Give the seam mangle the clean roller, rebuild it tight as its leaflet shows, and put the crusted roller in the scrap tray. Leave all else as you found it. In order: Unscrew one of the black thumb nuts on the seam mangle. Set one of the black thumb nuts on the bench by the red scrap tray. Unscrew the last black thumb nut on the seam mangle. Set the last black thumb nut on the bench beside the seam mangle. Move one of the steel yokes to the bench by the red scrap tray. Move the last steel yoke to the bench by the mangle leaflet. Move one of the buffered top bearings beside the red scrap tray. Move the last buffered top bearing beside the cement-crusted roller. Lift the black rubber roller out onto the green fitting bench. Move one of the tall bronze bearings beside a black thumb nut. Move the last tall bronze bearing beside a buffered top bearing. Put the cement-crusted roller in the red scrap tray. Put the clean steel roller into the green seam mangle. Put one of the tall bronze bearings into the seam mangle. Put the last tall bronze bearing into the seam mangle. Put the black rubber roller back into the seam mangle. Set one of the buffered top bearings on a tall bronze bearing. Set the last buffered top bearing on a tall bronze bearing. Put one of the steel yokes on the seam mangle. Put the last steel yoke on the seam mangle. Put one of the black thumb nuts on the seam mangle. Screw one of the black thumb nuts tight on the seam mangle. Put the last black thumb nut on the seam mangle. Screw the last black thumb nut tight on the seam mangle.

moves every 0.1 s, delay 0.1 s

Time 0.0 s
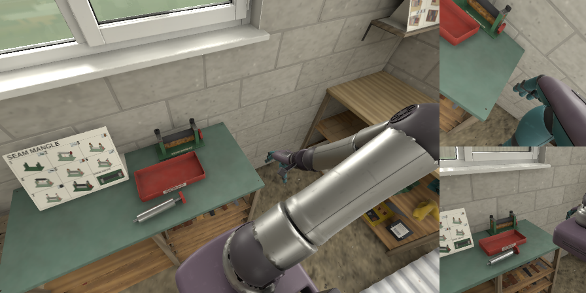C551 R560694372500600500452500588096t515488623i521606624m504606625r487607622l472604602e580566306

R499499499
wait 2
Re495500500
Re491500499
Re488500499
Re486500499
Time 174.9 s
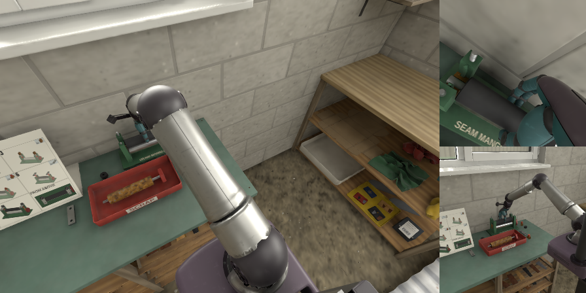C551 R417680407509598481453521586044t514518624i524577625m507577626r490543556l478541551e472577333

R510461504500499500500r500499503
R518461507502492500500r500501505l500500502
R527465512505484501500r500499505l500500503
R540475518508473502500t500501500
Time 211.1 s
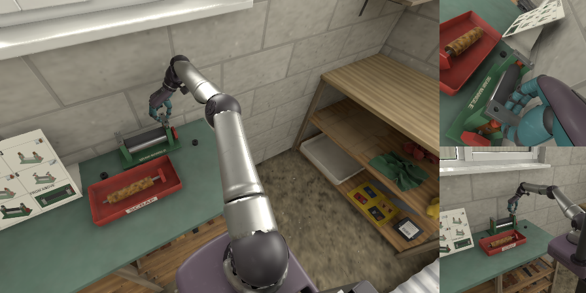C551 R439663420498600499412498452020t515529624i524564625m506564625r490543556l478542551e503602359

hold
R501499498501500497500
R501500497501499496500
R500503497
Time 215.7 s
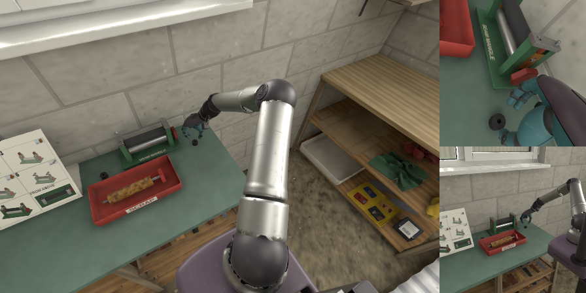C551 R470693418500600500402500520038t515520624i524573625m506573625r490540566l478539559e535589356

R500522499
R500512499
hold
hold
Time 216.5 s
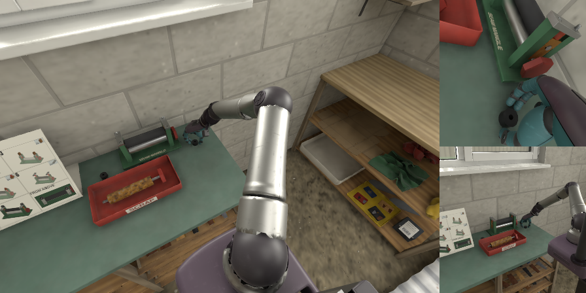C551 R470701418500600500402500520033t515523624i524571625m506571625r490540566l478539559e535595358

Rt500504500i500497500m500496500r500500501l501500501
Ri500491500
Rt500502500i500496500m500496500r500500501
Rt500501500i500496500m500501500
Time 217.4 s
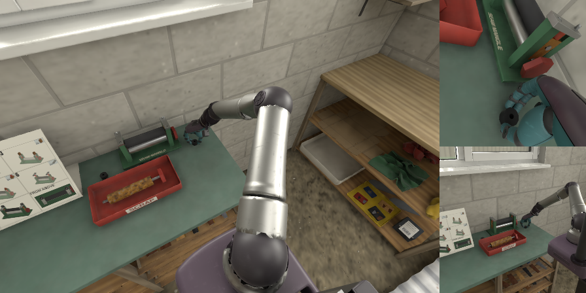C551 R470701418500600500402500520023t515529624i523566625m506567625r490540564l479539558e535595358

R501497499l501500498
R501488499t501512497r500500497l501500498
R500478499m500493498r500500497l500500498
R500465500t501513497i499494499l500500498
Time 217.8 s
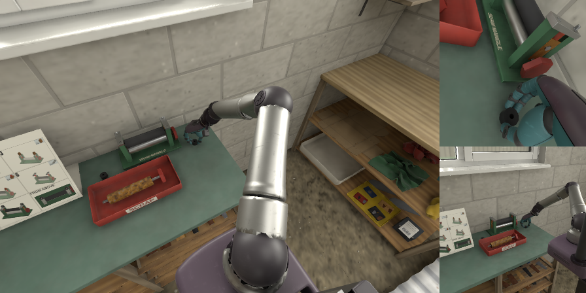C551 R470701418500600500402500520022t515529624i524565624m506567625r491540561l479539555e536594357

R500458499t501514496r500501497l500500498
R499453500i499493499m499492498l500501498
R496452499t500515496m499492497r499501498
R489452502r499501499l500501499
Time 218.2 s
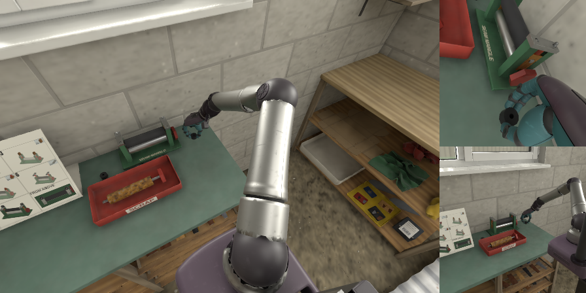C551 R470688418500600500402500520022t516529624i524565625m507567625r491541558l479540553e536586354

R480454503m500491497r499501499l500501499
R465458507
R452462510t501516495i498493498r500502499l500501499
R442466511
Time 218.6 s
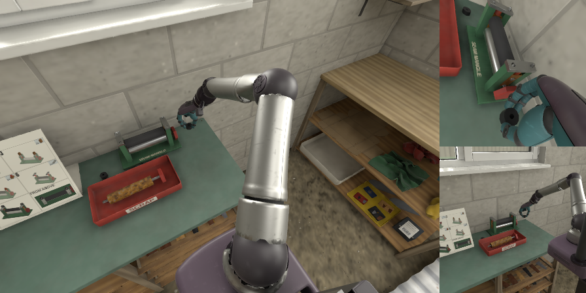C551 R464673419500600500402500520021t515530624i524564625m506567625r490542556l478541551e531578351

R438470512t501517495
R442475511
R451483509
R467495506
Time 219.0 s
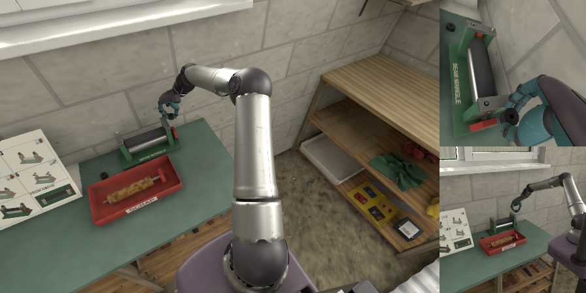C551 R444662424500600500402500520021t515530624i523564625m506567625r490543556l478542551e517579352

R482506503
R494509501
R499505500
hold
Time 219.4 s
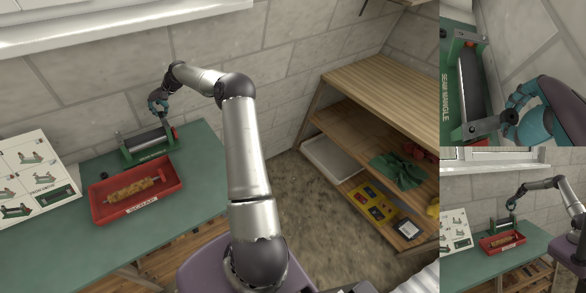C551 R435662425500600500402500520021t515530624i523564625m506567625r490543556l478542551e510583353

hold
hold
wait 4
R503500499501500502500
R504501498501500504500
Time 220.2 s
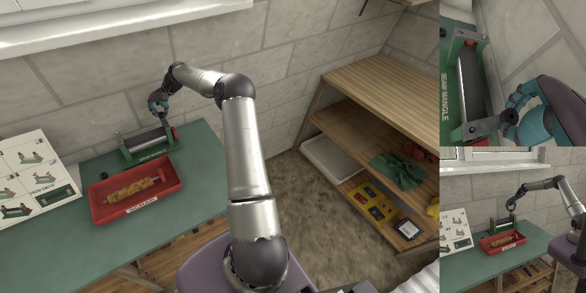C551 R435663425500600500402500520021t515530624i523564625m506567625r490543556l478542551e510583354

R504504498
R502506498
hold
R501503499
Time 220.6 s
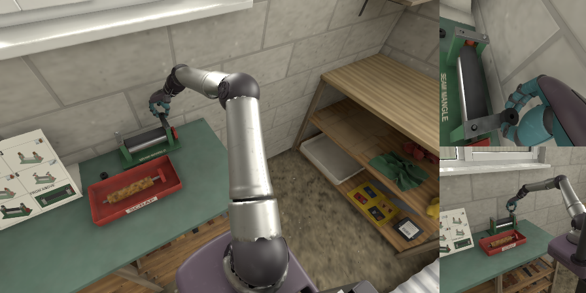C551 R436664425497600501402497520021t515530624i523564625m506567625r490543556l478542551e512583354

Rt500517495i499492497m500490496
hold
hold
R500501499500521500500
R500501498500541500500
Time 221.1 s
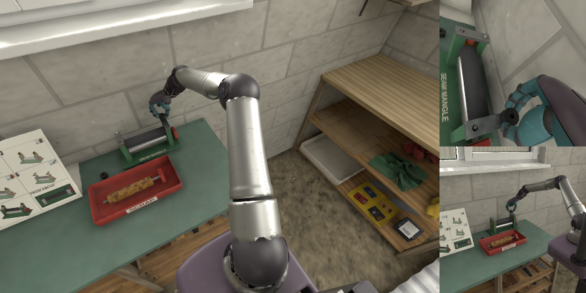C551 R436665425497600501402497521021t515530624i524564625m506567625r490543556l478542551e512583354

R500502498500553500500
R500502498500555500500
R500502499500553500500
R501502499501551500500
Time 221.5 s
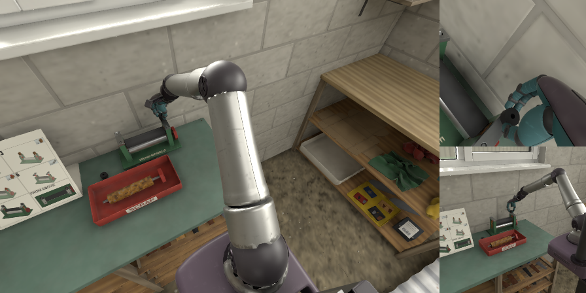C551 R435665425498600502429498571020t513530624i524564624m506567625r490543556l478542551e502571345

R501502499501550499500
R502501500501551499500t503516495
R501501500501552499500
R501500500501555499500
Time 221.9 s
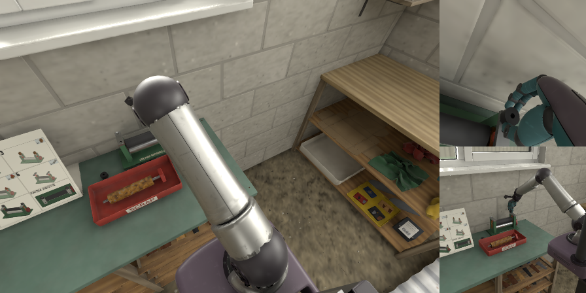C551 R435665426499600502480498598021t515530624i524564624m507567625r490543556l478542551e474568328

R500500500501559499500
R500500499502554499500
R500500499502536498500
hold
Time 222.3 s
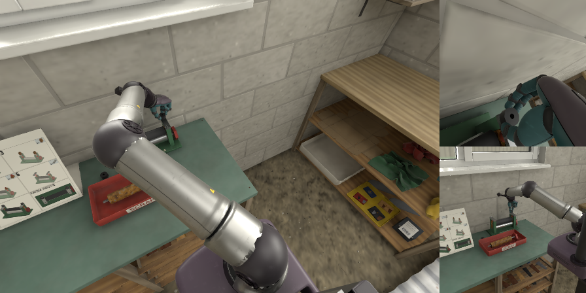C551 R436665426501600502541497591021t515530624i524564624m506567625r490543556l478542551e453585317

hold
hold
hold
Rt501513496i499494498m499491497
Rt501505499i500498500m500497499
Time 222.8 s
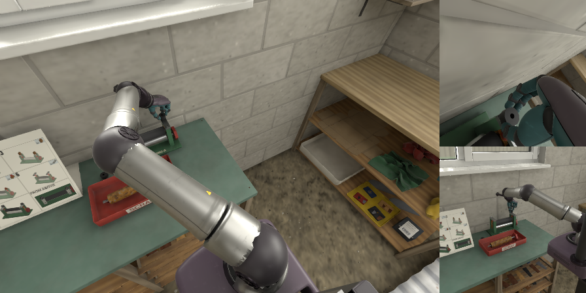C551 R435665426502600503549496587021t515530624i524564625m506567625r490543556l478542551e450591317

Rt500499500i500501500m500501500
Rt500497500i500503500m501503500
Rt500496500i500503500m500503500
hold
hold
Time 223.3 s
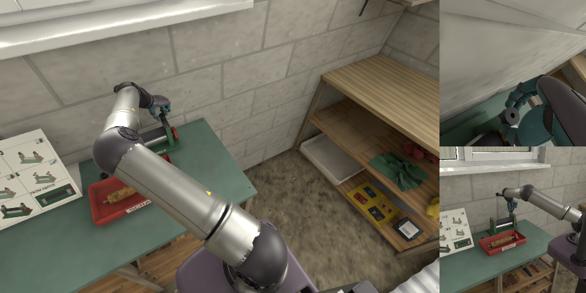C551 R435665425503600503549496587028t515527624i524568625m507570625r490543556l478542551e450591317

Rt500498500r500499502l500499501
R502499500500500501500t500498500i499502500r500497503l501497503
R503499499504500503500r500499505l500499504
R504498498508500507500t500498500r500499503l500499503
R504497497512500509500t500499501r500500502l500501504
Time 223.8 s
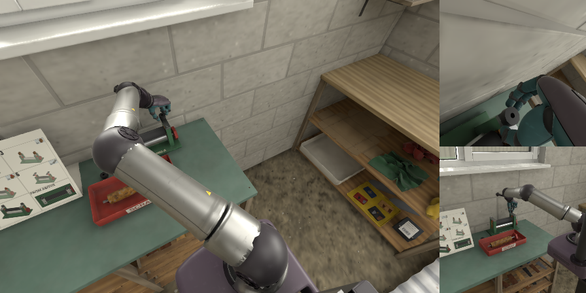C551 R435665425502600504549496587031t515524624i524569625m506571625r490541559l478540553e450590316

R505497497512500510500r500501504l501499504
R505498500509500507500i500501500r500500504l501499504
R506499505
R501500513
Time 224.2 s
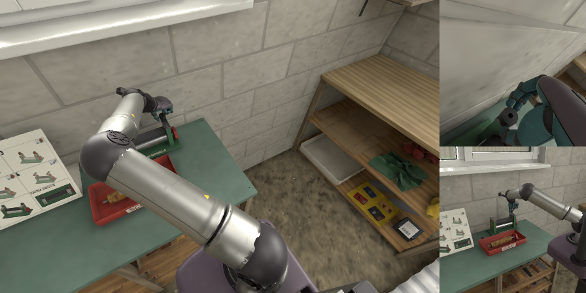C551 R436665426492598516550490586033t515523625i523570625m506571625r490541564l479539558e448587310

R496500520r500499501
R498500524
R506500525t502505499r500500501
R517500518t501507499r500500501
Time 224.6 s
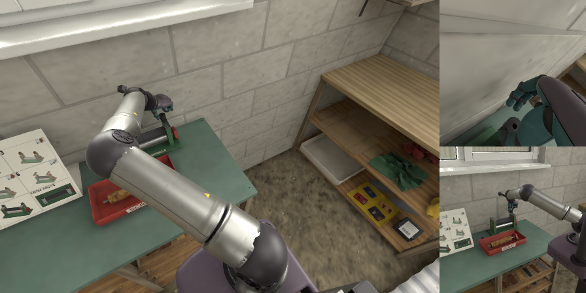C551 R435665431491598518550489586039t514518625i523571625m506571625r490540565l479539559e449590315

R525499507t500508498
R527499493t497507498
R524500481t492506499
R512501474t489499500e493490478
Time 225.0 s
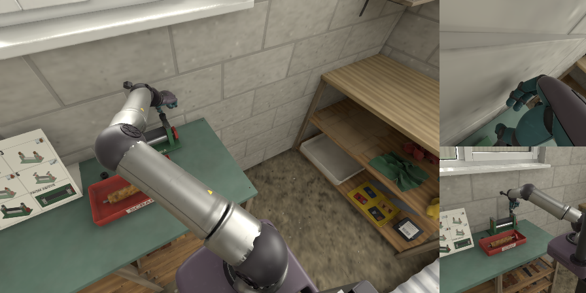C551 R440665435490598518550489586029t523527623i523571625m506571625r490540566l479539559e451589317

R498502473t490494501
R485501481t494492501
R479500492t498493501
R479500506t501494501
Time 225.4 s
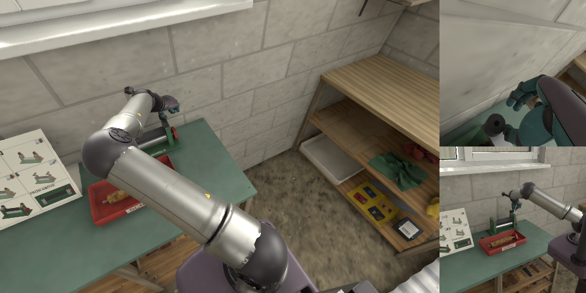C551 R441665427491598518550489586029t510527623i523571625m506571625r490540566l479539559e449586311

R483500517t504496501
R493500524t508498502
R504500526t509504501
R517500518t508508500
